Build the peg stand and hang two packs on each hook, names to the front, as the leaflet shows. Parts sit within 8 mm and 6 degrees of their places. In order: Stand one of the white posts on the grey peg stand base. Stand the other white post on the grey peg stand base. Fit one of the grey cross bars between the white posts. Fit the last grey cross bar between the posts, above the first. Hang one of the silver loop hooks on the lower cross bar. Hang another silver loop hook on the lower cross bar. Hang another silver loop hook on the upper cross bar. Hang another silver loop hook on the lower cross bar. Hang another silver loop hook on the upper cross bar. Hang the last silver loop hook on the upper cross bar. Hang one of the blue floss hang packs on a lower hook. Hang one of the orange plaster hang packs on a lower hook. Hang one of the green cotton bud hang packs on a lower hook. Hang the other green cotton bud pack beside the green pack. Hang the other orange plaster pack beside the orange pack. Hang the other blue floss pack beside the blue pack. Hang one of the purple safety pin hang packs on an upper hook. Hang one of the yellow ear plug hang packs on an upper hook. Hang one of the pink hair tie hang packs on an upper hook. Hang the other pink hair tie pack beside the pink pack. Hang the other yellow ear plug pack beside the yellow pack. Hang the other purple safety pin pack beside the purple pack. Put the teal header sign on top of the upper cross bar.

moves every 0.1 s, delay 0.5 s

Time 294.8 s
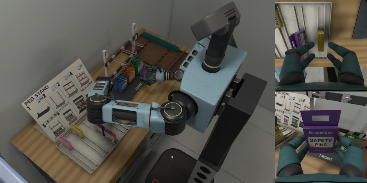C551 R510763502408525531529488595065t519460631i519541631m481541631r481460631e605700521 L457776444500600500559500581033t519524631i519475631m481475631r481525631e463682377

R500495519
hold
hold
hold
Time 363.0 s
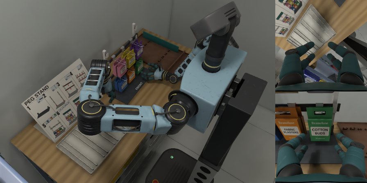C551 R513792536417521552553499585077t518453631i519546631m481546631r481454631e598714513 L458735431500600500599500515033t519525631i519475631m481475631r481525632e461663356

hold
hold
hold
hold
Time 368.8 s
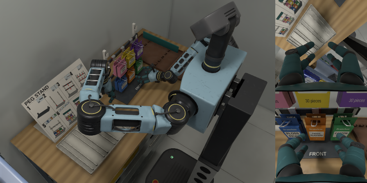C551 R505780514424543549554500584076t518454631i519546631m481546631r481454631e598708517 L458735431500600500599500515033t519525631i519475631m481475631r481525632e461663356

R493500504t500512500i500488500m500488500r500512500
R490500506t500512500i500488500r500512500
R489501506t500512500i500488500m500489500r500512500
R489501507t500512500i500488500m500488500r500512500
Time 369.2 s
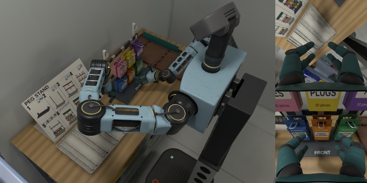C551 R504778511426547548554500584076t518454631i519546631m481546631r481454631e596707518 L458735431500600500599500515033t519525631i519475631m481475631r481525632e462663356

R489500507t500501500i500496500m500495500r500504500
R490500506t500504499i500493499m500492499r500507499
R490500506t500504500i500495500m500495500r500505500
R491500506t500505500i500494499m500494499r500506499
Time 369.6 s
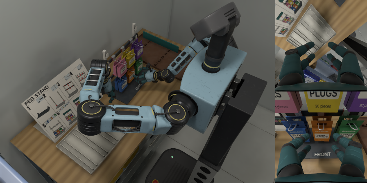C551 R501778513426547548554500584052t518467631i519535631m481535631r481466631e595707518 L458735431500600500599500515033t519525631i519475631m481475631r481525632e462663356

R491500505t500509498i500487497m500487497r500513497
R492500505t500502499i500496499m500496499r500503499
R493500504t500499501i500502501m500502501r500498501
R495500504i500505502
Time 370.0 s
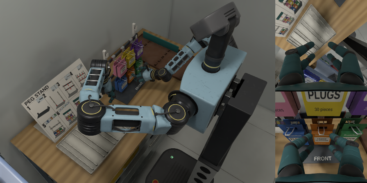C551 R497779515426547548554500584037t518473631i519527631m481527631r481474631e592708517 L458735431500600500599500515033t519525631i519475631m481475631r481525632e462663356

Rt500498501m500504501
hold
Ri500501500
R501499499
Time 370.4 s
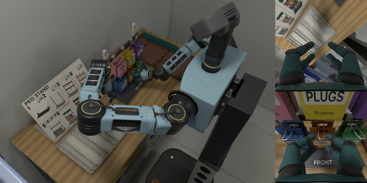C551 R494779517426547548554500584026t518478630i519520630m481520630r481480630e591708517 L458735431500600500599500515033t519525631i519475631m481475631r481525632e462663356

hold
Rt500505500i500495500m500495500r500505500
hold
Rt500505500i500495500r500505500
Rt500505500i500495500m500495500r500505500
Rt500505500i500495500m500495500r500505500
Rt500505500i500495500m500495500r500505500
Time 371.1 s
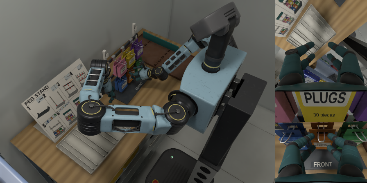C551 R493779518426547548554500584032t518476631i519524631m481524631r481476631e590708517 L458735431500600500599500515033t519525631i519475631m481475631r481525632e462663356

Rt500501500i500500499m500495500r500505500
Ri500500499m500495500r500505500
Rm500495500r500505500
Rm500495500r500505500
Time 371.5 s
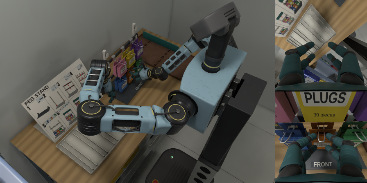C551 R493779518426547548554500584019t518483631i519518631m481518631r481482631e590708517 L458735431500600500599500515033t519525631i519475631m481475631r481525632e462663356

Rm500495500r500505500
Rm500495500r500505500
Rm500495500r500504500
Rt500505498i500493498m500494497r500506497
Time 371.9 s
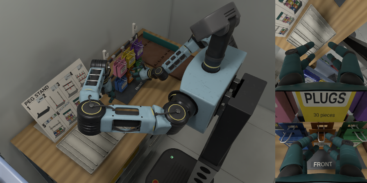C551 R493779517426547548554500584018t518484631i519518631m481512631r481488631e590708517 L458735431500600500599500515033t519525631i519475631m481475631r481525632e462663356

Rt500510496i500485495m500488493r500513493
Rt500512495i500483493m500485491r500515491
Rr500515492
Ri500483493r500515492
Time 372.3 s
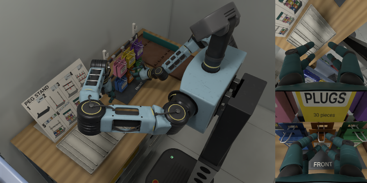C551 R493779517426547548554500584018t518484631i519518631m481508631r481493631e590708517 L458735431500600500599500515033t519525631i519475631m481475631r481525632e462663356

hold
hold
Rt500507498i500489497m500491496r500509496
Rt500505499i500492498m500494497r500507497
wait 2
R501498499500502500500i500491497
R500497499500503500500
R500497499500505500500
R500498499500505500500
R501499500500504500500
hold
R502500501
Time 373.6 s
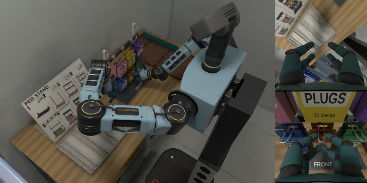C551 R493779517426547549555500583015t518485631i519517631m481506630r481494630e590708517 L458735431500600500599500515033t519525631i519475631m481475631r481525632e462663356

R502500501t500506498i500491497m500491496r500509496
R503501502500497501500t500507497i500490496m500489495r500510495
R503502502500494500500t500509497i500489495m500487494r500512494
Rt500509496i500488495m500486493r500514493
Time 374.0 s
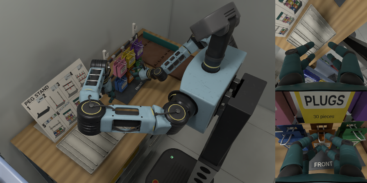C551 R493778518429547552559500581014t518486631i519516631m481506630r481494630e589709516 L458735431500600500599500515033t519525631i519475631m481475631r481525632e462663356

Rt500509497i500488495m500484492r500516492
Rt499509496i500488495m500482491r500518490
R502503500500499500500
Re497498500
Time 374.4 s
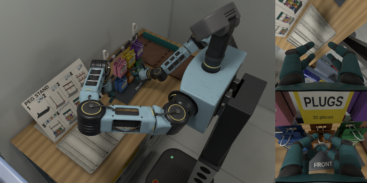C551 R493778518429547552559500581010t519487630i519514630m481506630r481495630e589709516 L458735430500600500599500515033t519525631i519475631m481475631r481525632e462663356

hold
hold
hold
hold
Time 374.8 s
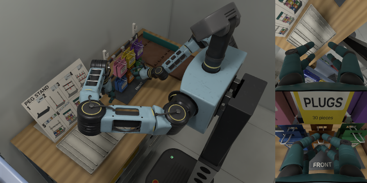C551 R493778518426546549555500583003t519490630i519509628m481506630r481495630e591708517 L458735430500600500599500515033t519525631i519475631m481475631r481525632e462663356

R502500500t499507497i500491496m500486492r500514492
R503497500t499498499i500501499m500499497r500501497
R506495498t500488501i500512502m500515500r500485500
R510494495t500484502i500517503m500520501r500480501
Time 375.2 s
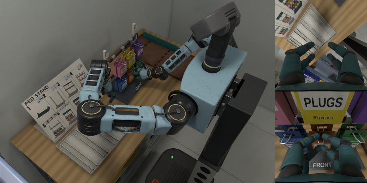C551 R493778518426546549555500584003t519490630i519509628m481505630r481495630e590707517 L458735430500600500599500515033t519525631i519475631m481475631r481525632e461663356

R516494490t500484502i500516503
R521494486t500493501i500509502
R524496484
R523497485t500501500i500501500
R516498489
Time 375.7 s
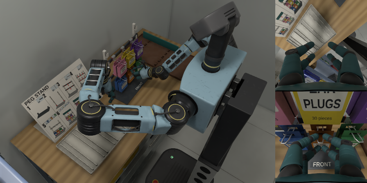C551 R494777518426547548555500584014t519484630i519514629m481511630r481489630e591707518 L458735431500600500599500515033t519525631i519475631m481475631r481525632e461663356

Rr500499500
hold
R501500499
hold
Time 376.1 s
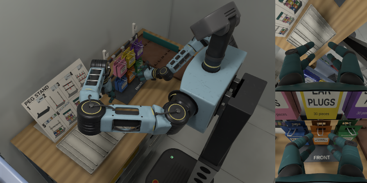C551 R502775513426547548554500584036t519473631i519526631m481525631r481475631e596706518 L458735431500600500599500515033t519525631i519475631m481475631r481525632e461663356

hold
hold
R502500497501491501500
R503499496502481502500
R504498494503468504500e522481508
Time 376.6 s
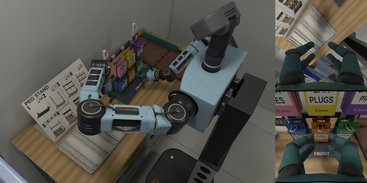C551 R503775512426547548555500584036t519474631i519526631m481526631r481474631e598706518 L458735431500600500599500515033t519525631i519475631m481475631r481525632e461663356

R506496493505458506500e526479508
R508495492506454507500e523481506
R510496493508455507500e514484505
R510494496510457508500e498482507
R510491497512455511500e484482508
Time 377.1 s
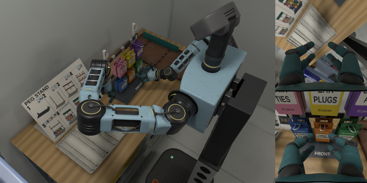C551 R503775511418544536540499592036t519474631i519526631m481526631r481474631e602703520 L458735431500600500599500515033t519525631i519475631m481475631r481525632e461663356

R510486496513453515500
R512482494514451518500
R514478493515451521500e470500502
R515472494516453525500
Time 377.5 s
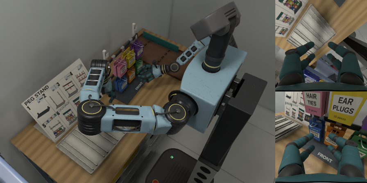C551 R505773508406535499497494600036t519474631i519526631m481526631r481474631e607698521 L458735431500600500599500515033t519525631i519475631m481475631r481525632e461663356

R516467495518457529500
R517460497519461533500
R518452497522465536500
R521444498526470537500
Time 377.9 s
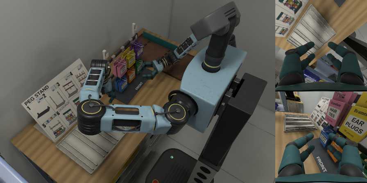C551 R508767506415520451448470580036t519474631i519526631m481526631r481474631e599693524 L458735431500600500599500515033t519525631i519475631m481475631r481525632e461663356

R523436499531476536500
R525431500538484532500
R526429499544490525500
R525430499549495517500
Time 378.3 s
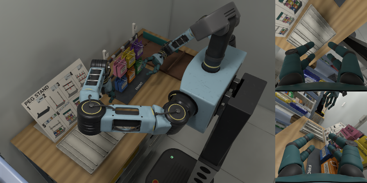C551 R514755504440509421436435541036t519474631i519526631m481526631r481474631e593693524 L458735431500600500599500515033t519525631i519475631m481475631r481525632e462663356

R522434498551498507500
R517440498552500497500
R513447499552501488500
R509453501550501480500
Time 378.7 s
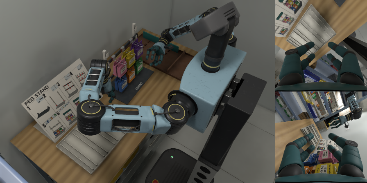C551 R521737504452520414457410503036t519474631i519526631m481526631r481474631e602683526 L458735431500600500599500515033t519525631i519475631m481475631r481525632e462663356

R506460502547501474500
R504465502543501469500e451459515
R502471500537502468500e440451512
R501478499529502471500e444452506
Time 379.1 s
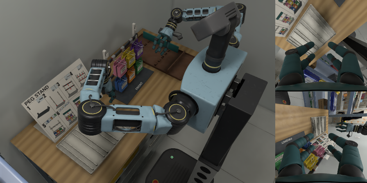C551 R529715504454566441462425446036t519474631i519526631m481526631r481474631e628673519 L458735431500600500599500515033t519525631i519475631m481475631r481525632e462663356

R501485499520501478500e456463501
R502491499512501487500
hold
hold
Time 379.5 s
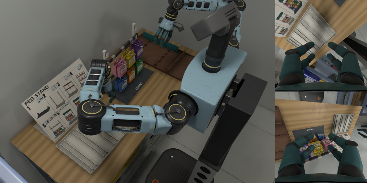C551 R531704506480596482445474420036t519474631i519526631m481526631r481474631e617663523 L458735431500600500599500515033t519525631i519475631m481475631r481525632e461663356

hold
hold
hold
R500499499500498500500
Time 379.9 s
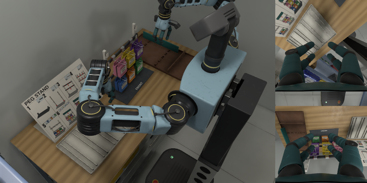C551 R531701506499600500442500419036t519474631i519526631m481526631r481474631e606653523 L458735431500600500599500515033t519525631i519475631m481475631r481525632e461663356

R500499499500495500500
R501499499500489500500
R501500499500481500500
R501500499500474500500e500499500
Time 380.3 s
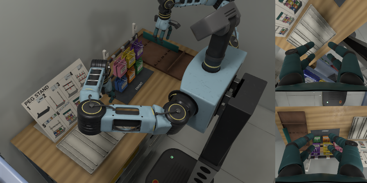C551 R532701506500600501442500419036t519474631i519526631m481526631r481474631e606653523 L458735431500600500599500515033t519525631i519475631m481475631r481525632e461663356

R501500499500466500500
R501499499500460500500e499496499
R501499499500453500500
R501499499500448500500e499496499
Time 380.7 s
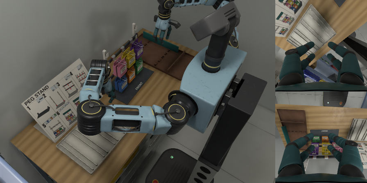C551 R531701506500600500451500413036t519474631i519526631m481526631r481474631e606653523 L458735431500600500599500515033t519525631i519475631m481475631r481525632e462663356

R501499499500443500500
R500499499500439500500e498497499
R501499499501435500500e498497499
R501500499501433500500
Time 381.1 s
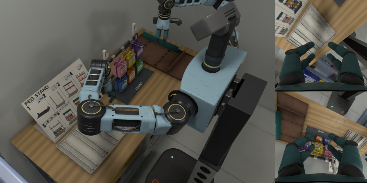C551 R531701506500600500492500400036t519474631i519526631m481526631r481474631e606653523 L458735431500600500599500515033t519525631i519475631m481475631r481525632e461663356

R501500499501433500500e499497499
R501500499500433500500e500497499
R501499499500434500500
R501499499500436500500e499497499
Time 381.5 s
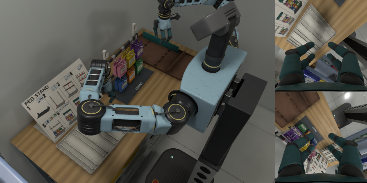C551 R531700506500600500548500412036t519474631i519526631m481526631r481474631e606653523 L458735431500600500599500515033t519525631i519475631m481475631r481525632e461663356

R501499499500439500500
R501499499500443500500e499496499
R501499499500448500500
R501499499500454500500e499497499
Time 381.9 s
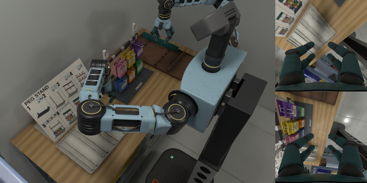C551 R531701506500600500598500480036t519474631i519526631m481526631r481474631e606652522 L458735431500600500599500515033t519525631i519475631m481475631r481525632e461663356

R501499499500461500500
R501499499500468500500e499497499
R501500499500475500500
R501500499500483500500
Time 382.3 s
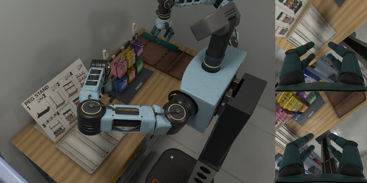C551 R531700506500600500592500538036t519474631i519526631m481526631r481474631e606651522 L458735431500600500599500515033t519525631i519475631m481475631r481525632e461663356

R501500499500490501500
hold
hold
R501499499500500500500
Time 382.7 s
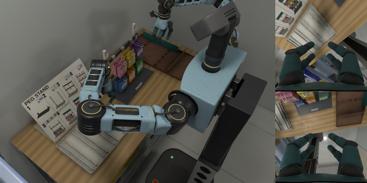C551 R532700506500600500567500574036t519474631i519526631m481526631r481474631e606651522 L458735431500600500599500515033t519525631i519475631m481475631r481525632e462663356

hold
hold
R501512504500502498500t500505500i500495500m500495500r500505500 L515498498501494502500
R501527511500504496500 L529498497502490504500
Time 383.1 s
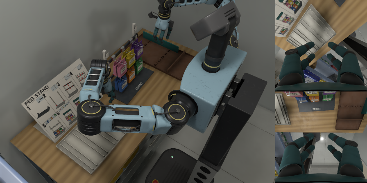C551 R532700506500600500557500582036t519474631i519526631m481526631r481474631e607651522 L458735431500600500599500515033t519525631i519475631m481475631r481525632e461663356

R503545521500507494500t500505500i500495500m500495500r500505500e492510504 L537499499503494503500e501494498
R504557530500510493500t500504499i500495499m500495499r500505499e491513505 L536501501504502500500e501496500
R506565536500512494500t500509497i500486496m500487496r500514496 L525501502503506498500
R506568540501513495500t500501500i500499500m500499500r500501500e492525507
R507569542502514497500t500498501m500502501
R507569543503514499500
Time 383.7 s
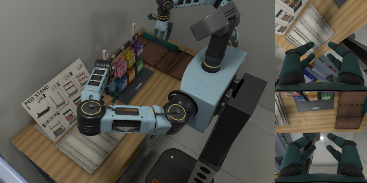C551 R531705508503600500560499580028t519478631i519522631m481522631r481478631e606652523 L463734430497600501598503521033t519525631i519475631m481475631r481525632e462663355

R508568544503515501500e495531505 L501500498500500499500
R509568544503515502500e493530504
R509568543503515504500e492528503
R509568543503515505500m500501500e490525502
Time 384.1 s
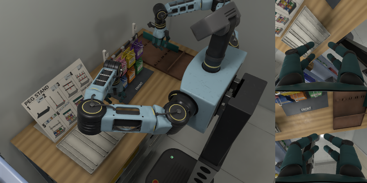C551 R533727520510599498569494572016t519483630i519515630m481515629r481485630e603657524 L471735431498600504599501517033t519525631i519475631m481475631r481525632e462661355

R509567542503514507500e487525501
R509565540503513507500
R508555533503511507500
R506542525503508506500
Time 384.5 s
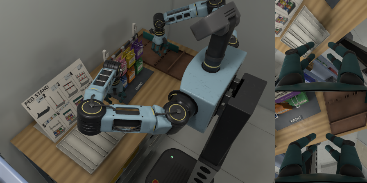C551 R535749535511599498580493559023t519480631i519519631m481519631r481481631e601667526 L471735431499600504599500517033t519525631i519475631m481475631r481525632e462662355

R504525515
hold
hold
hold
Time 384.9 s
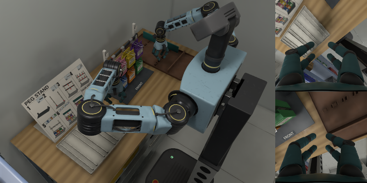C551 R538774550504600498590497544023t519480631i519520631m481520631r481480631e596677526 L471735431499600504599500517033t519525631i519475631m481475631r481525632e462662355

hold
hold
B499497502
B497491505
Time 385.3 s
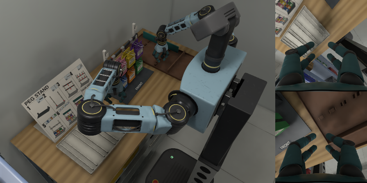C551 R538781554501600500591500541023t519480631i519520631m481520631r481480631e594681526 L471735431499600504599500517033t519525631i519475631m481475631r481525632e462662355

B494483509
B492476513
L504498502 B490470517
B488464520
B486458524
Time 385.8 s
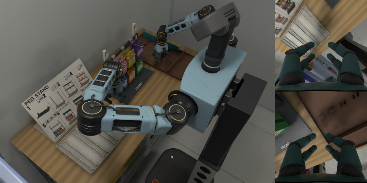C551 R538781554500600500591500541023t519480631i519520631m481520631r481480631e595681527 L471735431499600504598500517033t519525631i519475631m481475631r481525632e463662355

B484452527
B483448529
R502500500 B482444531
B481440534
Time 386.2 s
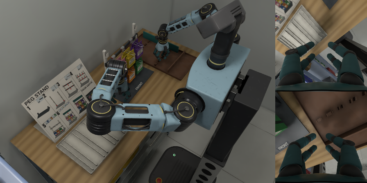C551 R541780558500600500590500544023t519480631i519520631m481520631r481480631e598680533 L478735433499600504598500521033t519525631i519475631m481475631r481525632e472662356

B480437535
B479435536
B479433537
B478432538
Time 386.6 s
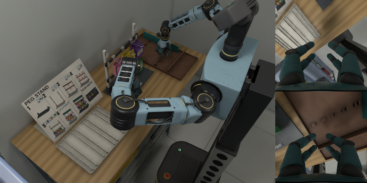C551 R545780567500600500586500551023t519480631i519520631m481520631r481480631e604681546 L492735437499600504596500528033t519525631i519475631m481475631r481525632e492662361

B478432538
B479434537
B480435536
B480437535
